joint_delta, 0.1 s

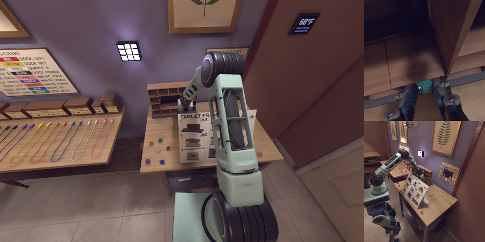R joints -7 50 9 93 -44 11 43, 686 144 49, 48 8 -88, 16 -99 0, 28. Torso joints 421. Base. Camera -1 137 705, 67 2 -74, 3 -100 0

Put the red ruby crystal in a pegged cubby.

R494495493510499493506510
